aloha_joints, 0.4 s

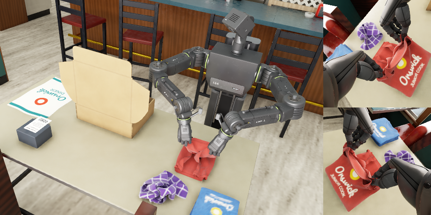R joints 87 29 -91 83 90 -70 34, 553 -63 125, -43 4 -90, 84 39 -38, 0, tips 13 32 105, 18 43 106, 2 44 105, -10 39 103, -23 40 92. L joints 94 28 -101 83 96 -64 35, 552 58 125, -43 -4 -90, -84 39 38, 0, tips 13 -33 105, 18 -43 106, 4 -41 105, -10 -38 102, -23 -40 91. Torso joints 685. Base. Camera 1571 153 1031, -77 -28 -58, -40 91 9
[1.642, 0.494, -1.757, 1.447, 1.678, -1.109, 0.608, 0.00, 0.013, -0.033, 0.105, 0.018, -0.043, 0.106, 0.004, -0.041, 0.105, -0.010, -0.038, 0.102, -0.023, -0.040, 0.091, 1.526, 0.515, -1.581, 1.446, 1.565, -1.215, 0.595, 0.00, 0.013, 0.032, 0.105, 0.018, 0.043, 0.106, 0.002, 0.044, 0.105, -0.010, 0.039, 0.103, -0.023, 0.040, 0.092, 0.685, 0.000, 0.000, 0.000]

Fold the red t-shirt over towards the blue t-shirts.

[1.513, 0.299, -1.731, 1.004, 1.763, -1.169, 0.353, 0.00, 0.020, -0.076, 0.075, 0.014, -0.018, 0.092, 0.004, -0.029, 0.098, -0.010, -0.038, 0.102, -0.023, -0.040, 0.091, 1.444, 0.313, -1.586, 1.004, 1.632, -1.242, 0.350, 0.00, 0.020, 0.076, 0.075, 0.015, 0.018, 0.092, 0.004, 0.030, 0.098, -0.010, 0.039, 0.102, -0.023, 0.040, 0.092, 0.685, 0.000, 0.000, 0.000]
